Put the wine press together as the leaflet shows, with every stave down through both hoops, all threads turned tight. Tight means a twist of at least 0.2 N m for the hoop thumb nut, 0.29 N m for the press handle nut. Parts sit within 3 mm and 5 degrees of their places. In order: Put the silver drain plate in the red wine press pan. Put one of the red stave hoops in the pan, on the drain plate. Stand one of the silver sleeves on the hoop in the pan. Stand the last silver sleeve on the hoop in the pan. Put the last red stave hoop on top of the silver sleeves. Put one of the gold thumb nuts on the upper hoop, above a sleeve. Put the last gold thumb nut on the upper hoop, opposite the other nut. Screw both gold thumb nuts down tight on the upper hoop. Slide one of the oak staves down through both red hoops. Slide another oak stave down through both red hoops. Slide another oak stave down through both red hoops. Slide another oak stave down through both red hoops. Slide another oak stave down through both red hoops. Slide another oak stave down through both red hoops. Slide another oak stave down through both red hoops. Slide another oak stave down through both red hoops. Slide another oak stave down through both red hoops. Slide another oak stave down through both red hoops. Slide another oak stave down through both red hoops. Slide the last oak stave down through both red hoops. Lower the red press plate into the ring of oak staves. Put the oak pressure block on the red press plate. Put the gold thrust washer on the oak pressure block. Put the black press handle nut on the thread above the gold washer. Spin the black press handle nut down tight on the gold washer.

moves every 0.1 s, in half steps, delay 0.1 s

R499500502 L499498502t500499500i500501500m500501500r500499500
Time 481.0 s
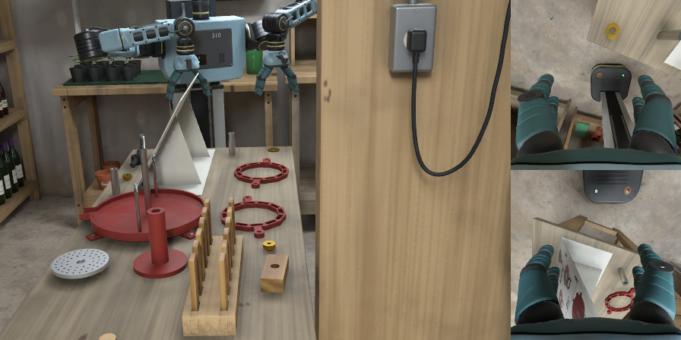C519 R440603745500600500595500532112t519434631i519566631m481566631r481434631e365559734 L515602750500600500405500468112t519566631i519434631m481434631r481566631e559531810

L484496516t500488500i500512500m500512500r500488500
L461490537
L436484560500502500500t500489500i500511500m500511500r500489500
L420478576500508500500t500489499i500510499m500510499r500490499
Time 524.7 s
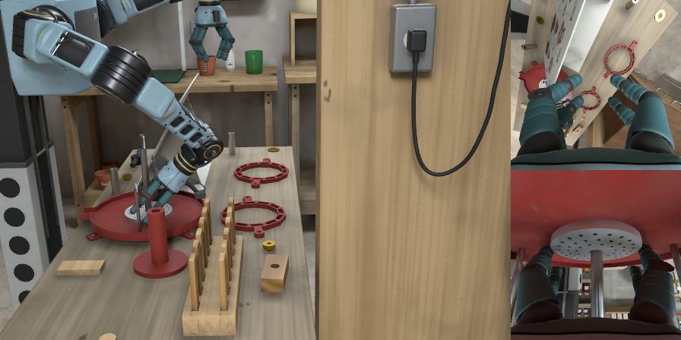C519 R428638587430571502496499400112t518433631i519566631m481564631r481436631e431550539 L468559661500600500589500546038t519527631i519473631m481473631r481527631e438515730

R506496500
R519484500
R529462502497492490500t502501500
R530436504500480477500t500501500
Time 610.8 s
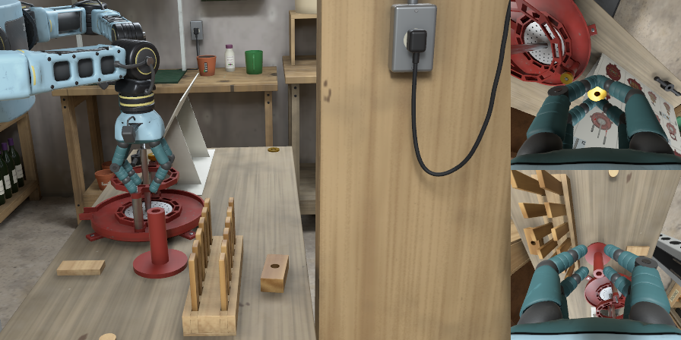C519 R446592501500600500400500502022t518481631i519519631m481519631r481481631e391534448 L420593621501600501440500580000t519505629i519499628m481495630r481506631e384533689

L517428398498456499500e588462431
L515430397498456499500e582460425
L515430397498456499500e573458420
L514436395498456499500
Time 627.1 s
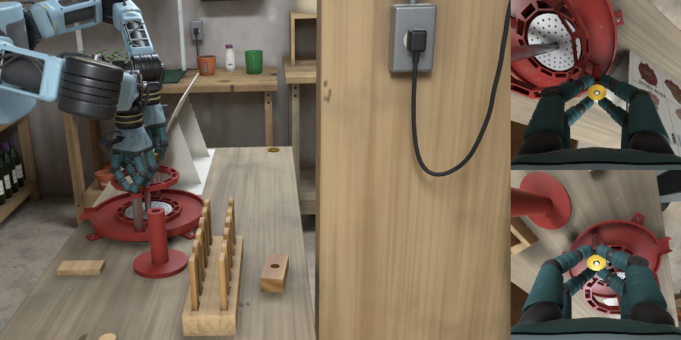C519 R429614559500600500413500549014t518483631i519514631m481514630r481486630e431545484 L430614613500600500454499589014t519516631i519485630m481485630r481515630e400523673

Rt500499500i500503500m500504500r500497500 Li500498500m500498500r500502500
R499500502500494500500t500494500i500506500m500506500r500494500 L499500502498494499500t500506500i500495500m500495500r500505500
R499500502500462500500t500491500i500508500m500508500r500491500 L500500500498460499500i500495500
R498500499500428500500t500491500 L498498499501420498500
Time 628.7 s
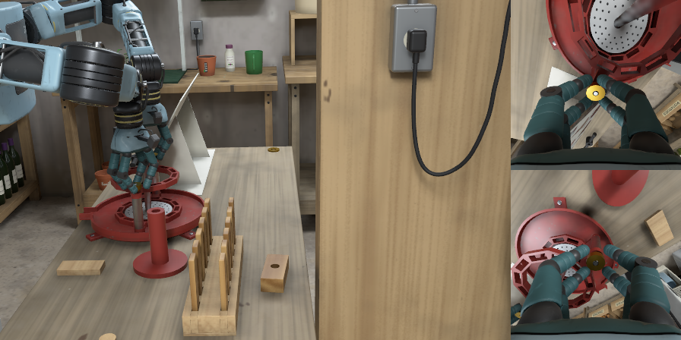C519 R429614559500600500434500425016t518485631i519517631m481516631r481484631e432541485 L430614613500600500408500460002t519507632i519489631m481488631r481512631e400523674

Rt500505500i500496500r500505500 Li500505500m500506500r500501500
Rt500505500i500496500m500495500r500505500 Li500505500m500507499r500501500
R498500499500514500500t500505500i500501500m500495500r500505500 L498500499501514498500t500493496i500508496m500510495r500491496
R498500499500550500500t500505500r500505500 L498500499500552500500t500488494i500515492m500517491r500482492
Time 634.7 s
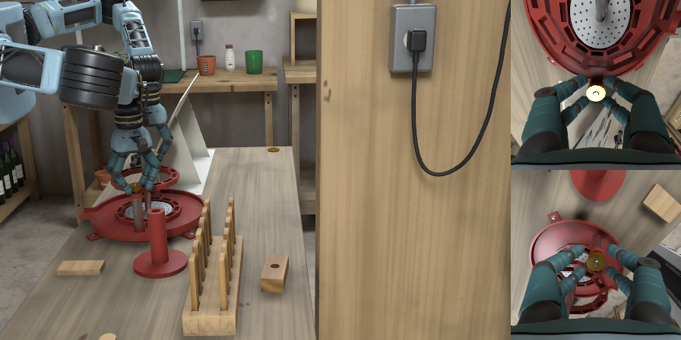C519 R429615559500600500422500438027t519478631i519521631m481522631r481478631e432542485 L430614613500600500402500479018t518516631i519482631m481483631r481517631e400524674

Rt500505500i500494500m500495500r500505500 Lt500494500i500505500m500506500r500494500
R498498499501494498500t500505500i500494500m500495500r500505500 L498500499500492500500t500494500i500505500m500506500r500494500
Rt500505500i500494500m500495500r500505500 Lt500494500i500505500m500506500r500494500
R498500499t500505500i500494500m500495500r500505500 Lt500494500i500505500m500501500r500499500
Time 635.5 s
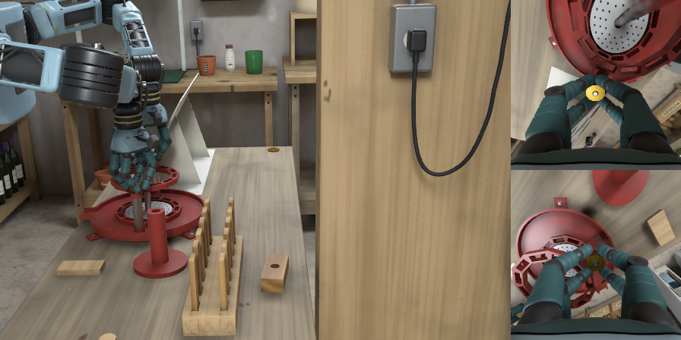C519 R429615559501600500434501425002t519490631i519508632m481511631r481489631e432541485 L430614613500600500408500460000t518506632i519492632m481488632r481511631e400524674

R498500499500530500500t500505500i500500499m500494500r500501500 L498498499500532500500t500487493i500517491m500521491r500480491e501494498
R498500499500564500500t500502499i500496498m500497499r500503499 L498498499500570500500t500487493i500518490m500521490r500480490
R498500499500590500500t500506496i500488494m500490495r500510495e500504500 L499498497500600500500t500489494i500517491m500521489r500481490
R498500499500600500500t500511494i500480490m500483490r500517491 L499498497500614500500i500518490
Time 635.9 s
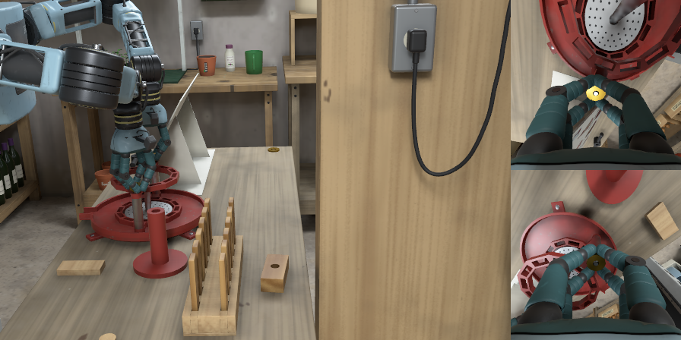C519 R429615560501600500418501443000t519493632i519508631m481509632r481491631e432542485 L430614614500600500401500484000t519502630i519494630m481494631r481506630e400523674

R498498499500604500500t500514493i500478488m500479488r500520489 L499498497500616500500e500496500
R498498499500604500500 L497498497500616500500t499489494
R498498499500604500500m500482490 L497498497500616500500
R498498499502602501500r500514492 L497498497500614500500e503502497
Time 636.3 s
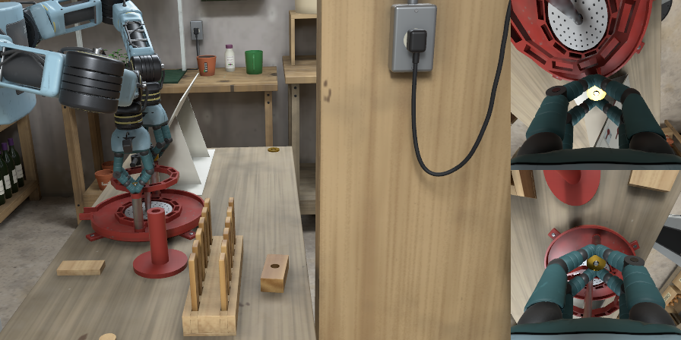C519 R429615560501600500400501503000t519494630i519505631m481503629r481497628e431544485 L430614613500600500415500552000t520501629i519495630m481494630r481506630e400523674

R498498499502576501500t499508495i500485491m500490494r500509494 L497498497500584500500t499494497i500513493m500514493r500486493
Rt499498498i500499497m500502499r500498499 L497498497500546500500t499506500i500501498m500501498r500499498
R498498499500512500500t499489500i500510500m500513502r500487502 Lt499515502i500490501m500490501r500510501
Rt500488501i500513501m500516503r500485503 Lt499517502i500486502m500487501r500512501
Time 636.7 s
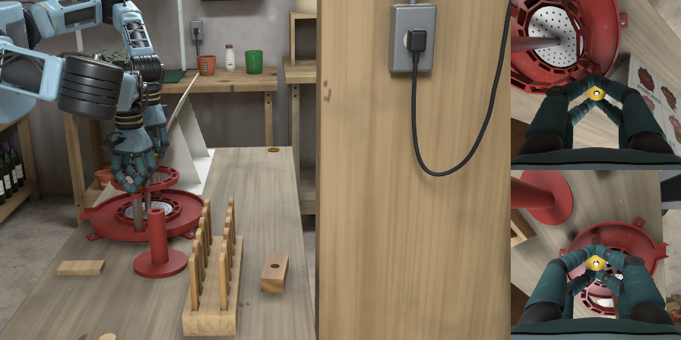C519 R429615560500600500410500543000t519493630i519506630m481504628r481496628e431546484 L430614613500600500447500585000t519503629i519495629m481493630r481508630e400523673

Rt500490502i500515501m500517503r500484503 Lt499516502i500485502m500487501r500512501
Ri500513501m500514502r500490502 Lt499510501i500492501m500493501r500510501
Ri500505501m500505501r500497501 Lt500502500i500497500m500498500r500504500
R498500499500498500500t500496500i500504500m500503500r500496500 L499500502500498500500t500502500i500496500m500496500r500503500
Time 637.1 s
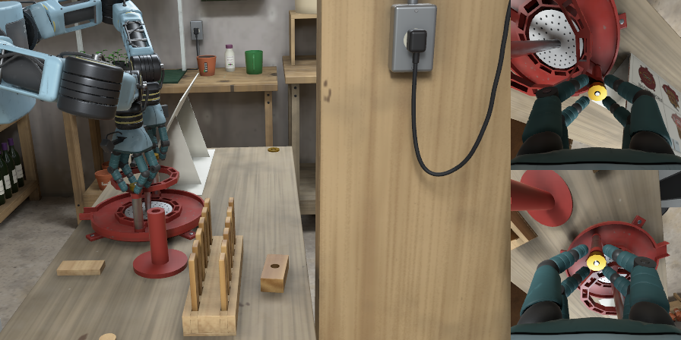C519 R429615560500600500410500543022t519482631i519520631m481521631r481481631e431545484 L430614613500600500448500585023t518521631i519481631m481481631r481520631e400523673

R498500499500472500500t500489500i500508500m500508500r500490500 L500500500500468500500t500503500i500495500m500495500r500504500
R498500499500436500500 L498500499500430500500r500503500e501498498
R498498499500410500500r500493500 L498498499500400500500
R496498499500398500500t500505500i500496500m500495500r500505500e504484501 L497498501500388500500t500495500i500504500m500505500r500496500
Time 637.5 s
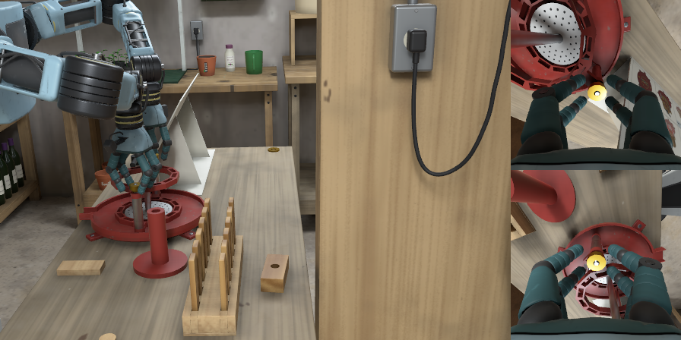C519 R429615560500600500402500521039t519472631i519527631m481527631r481473631e431545485 L430614613500600500428500569030t518523632i519477631m481477631r481523631e400523673

R498498499500396500500t500506500i500495500m500494500r500505500 L497498501500386500500i500506500r500494500
R498500499501396498500r500505500 L498500499501384498500t500494500m500506500
R498500499501398498500t500506500i500495500m500494500r500505500 L498500499501384498500t500494500i500506500m500506500r500494500e500496500
R498498499501400498500t500506500i500495500m500494500r500505500 L498500499500388500500t500494500i500506500m500506500r500494500
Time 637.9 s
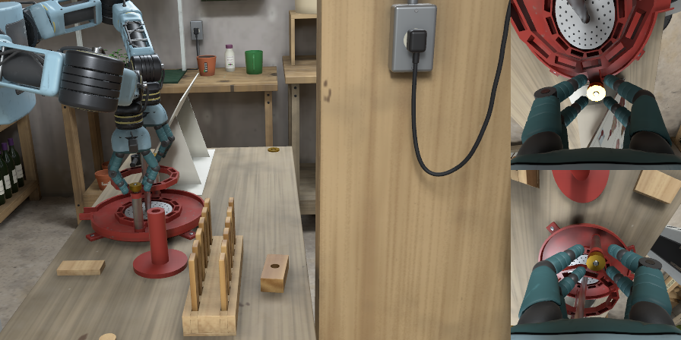C519 R429615559500600500409500458030t519477631i519523631m481523631r481477631e432542485 L430614613500600500400500505020t518518632i519482631m481482631r481518631e400524673

R498498499498426499500t500506500i500495500m500494500r500505500 L498498499500418500500t500494500i500506500m500506500r500494500
R498500499498460499500t500506500i500495500m500494500r500505500 L498498499500456500500t500494500i500506500m500506500r500494500
R498500499500486500500t500506500i500495500m500494500r500505500 Lt500494500i500506500m500504500r500494500
Rt500506500i500495500m500494500r500505500 Lt500494500i500506500m500501500r500494500
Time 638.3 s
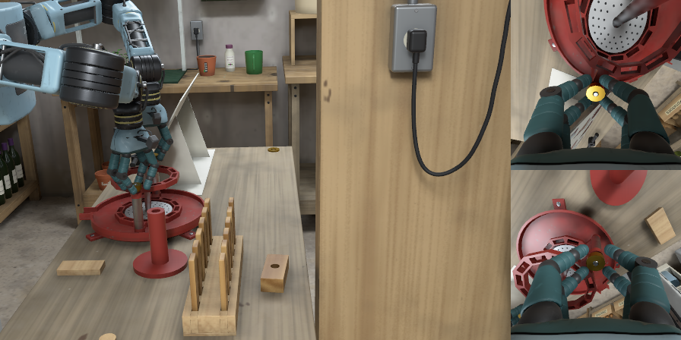C519 R429615559500600500433500425017t519485631i519518631m481516631r481482631e432542485 L430614613500600500408500461006t518510632i519488631m481488632r481512631e400523673

Rt500506500i500495500m500494500r500505500 Lt500495499i500506499m500500499r500499499
Rt500506500i500495500m500494500r500505500 Lt500498499i500503499m500505498r500496498
Rt500506500i500495500m500494500r500505500 Lt500494497i500508496m500512495r500490495
R500498500500504500500t500505500i500495500m500494500r500505500 L498500499500502500500t500491495i500513493m500517493r500484493
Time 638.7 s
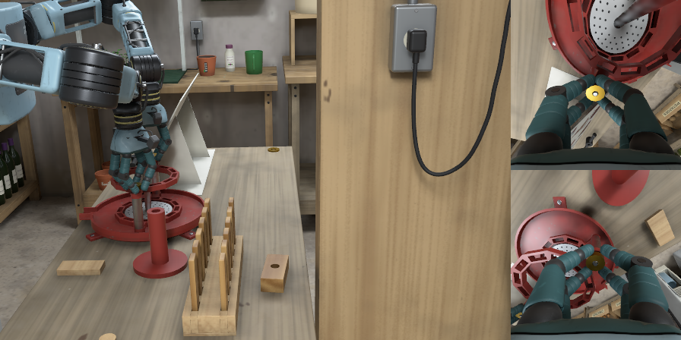C519 R429615559500600500434500425005t519491632i519512631m481510631r481488631e432542485 L430614613500600500408500460000t518507631i519492631m481488631r481510631e400524673

R498498499500530500500i500495500r500505500 L498498499500532500500i500514493m500517493r500484493
R498500499500564500500i500495500r500506500e501502503 L498498499500570500500t500490495i500515492m500516492r500484492e503498497
R498500499500590500500t500504498i500497498m500494497r500503498 L499498497500600500500t500489494i500517491m500517491r500483491
R498500499500600500500t500510495i500490495m500486493r500510495 L499498497500612500500t500488494i500519490m500518490r500482490
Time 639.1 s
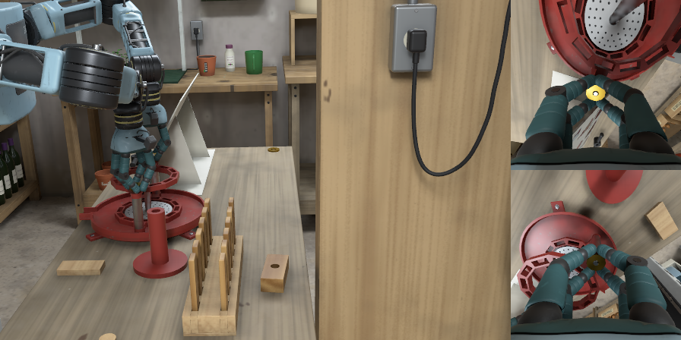C519 R429615560500600500418500443000t519493632i519509632m481509633r481492632e432542485 L430615614500600500401500485000t519505630i519494630m481494630r481506630e400523673

R498500499500604500500t500514492i500483490m500479488r500517490 L499498497500616500500r500482490e500498500
R498500499500604500500t499515492i500480489m500477487r500520489 L497498497500618500500
R498498499500604500500r500518490 L497498497500618500500m500514492r500485492
R496498499500602500500e498508499 L497498497500614500500e500498500
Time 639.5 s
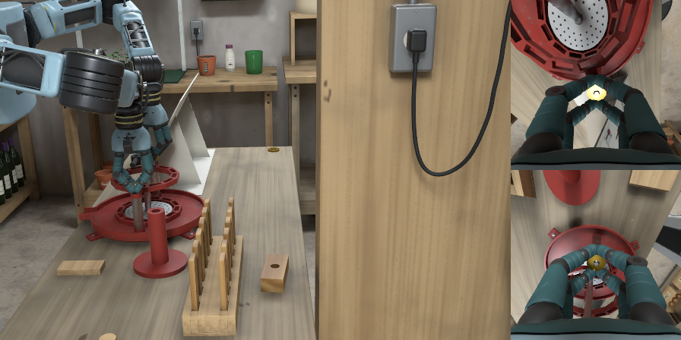C519 R429615560500600500400500503000t519497630i519507630m481506631r481495630e431545485 L430615614500600500415500553000t519504630i519494630m481498628r481504629e400524674

R498498499500576500500t499505496i500488493m500485491r500512493 L497498497500584500500t499493496i500514492m500509495r500489494
Rt499494500i500499498m500498497r500500498 Lt499503500i500502498m500497500r500501499
Rt499485502i500510501m500510500r500490501 Lt499512501i500491500m500486502r500511501
R499498497501502498500t499483502i500514502m500513500r500488501 L496498499500504500500t499513501i500488501m500484503r500514502
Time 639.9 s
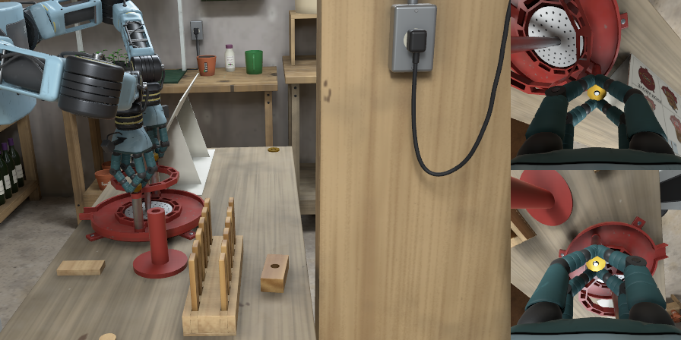C519 R429615560500600500410500543000t519497628i519505629m481506630r481494629e431545485 L430615613500600500447500585000t519506630i519493630m481497628r481505629e400523673

Rt499483502i500515502m500514501r500487502 Lt499513501i500488501m500483503r500515502
R498498499t500491501i500511501 Lm500490502r500513502
Rt500498501i500503501m500503501r500497501 Lt500502500i500497500m500497500r500506501
R497500501500498500500t500497500i500504500m500505500r500495500 L498498499500496500500t500503500i500495500m500496500r500504500
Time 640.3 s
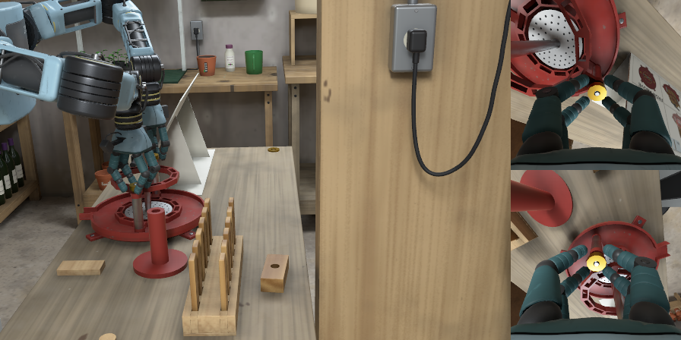C519 R429615559501600500410500543025t518479631i519520631m481520631r481481631e431545484 L430614613500600500448500586022t518520631i519482631m481481631r481520631e400523673

R498500499500470500500t500491500i500509500m500509500r500490500 L500500500500466500500t500504500i500495500m500495500r500503500
R498500499500436500500t500491500 L498500499500428500500i500495500
R498498499500410500500 L498500499500400500500m500497500e500498500
R498498499500400500500t500504500i500495500m500496500r500505500 L497498501500388500500t500496500i500503500m500505500r500496500
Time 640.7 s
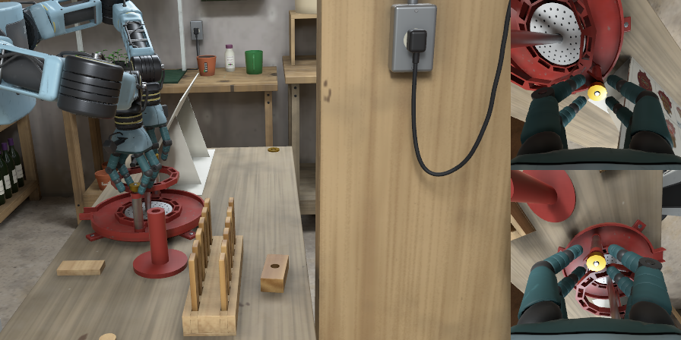C519 R429615559500600500402500521039t518472631i519527631m481527631r481473631e431544484 L430615613500600500427500569031t518524631i519477631m481476631r481523631e400524673

R498498499500396500500i500495500m500495500r500505500 L497498501500386500500i500505500r500495500
R498500499498396499500r500505500e505482504 L498498499500384500500t500495500r500495500
R497500501498396499500t500505500i500495500m500495500r500505500 L498500499501386498500t500495500i500505500m500506500r500495500
R497498501500398500500t500505500i500495500m500495500r500505500 L498500499501388498500t500495500i500505500m500506500r500495500e503500497
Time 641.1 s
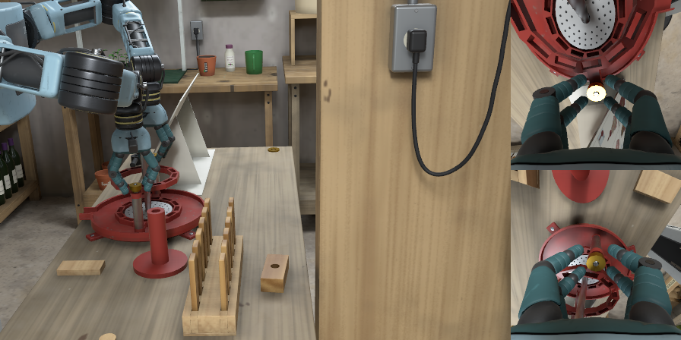C519 R429615559500600500409500458031t518477631i519524631m481523631r481477631e432542485 L430614613500600500400500505022t518519631i519481631m481481631r481519631e400524674

R498498499500426500500t500505500i500495500m500495500r500505500 L498500499500418500500t500495500m500506500r500495500
R498498499501460498500t500505500i500495500m500495500r500505500 L498498499500454500500t500495500i500505500m500506500r500495500
Rt500505500i500495500m500495500r500505500 Lt500495500i500505500m500506500r500495500
Rt500505500i500495500m500495500r500505500 Lt500495500m500506500r500495500
